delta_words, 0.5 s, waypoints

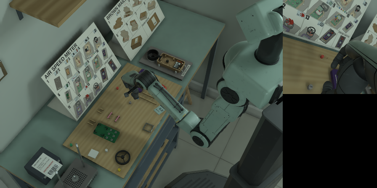R -72 1436 1057, 1 100 4, -51 -2 86, 24, tips 22 28 128, 22 89 134, 8 52 89, -13 48 79. Base. Camera 2288, -1 81 59, 100 1 0

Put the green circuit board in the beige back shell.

R left 72 down 1 near 175 tipaway 2 ccw 23 tipright 4 open 1t500498500i501499496m500501501r500500501 B500500500
